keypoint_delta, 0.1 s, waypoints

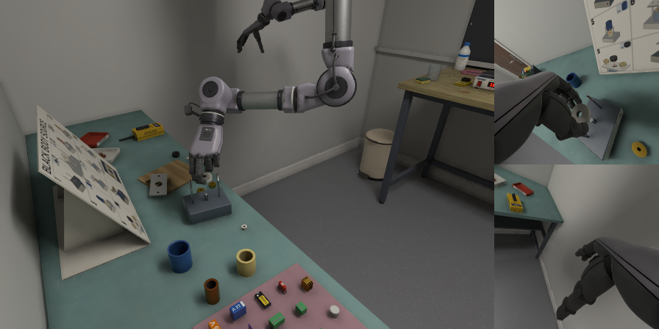R 12 270 1564, 0 100 0, -97 0 25, 96, tips 15 -12 123, 26 105 124, 5 106 125, -16 106 122, -40 102 103. L -129 439 692, 0 100 0, 24 0 97, 36, tips 15 -18 124, 22 -69 125, 5 -69 125, -12 -43 56, -28 -40 50. Base. Camera 564, -1 51 86, 100 2 0

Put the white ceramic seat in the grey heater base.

R500500499 L499533500496501485502501513t501488498i500505499m500506498r500500500l500501501 B500500500
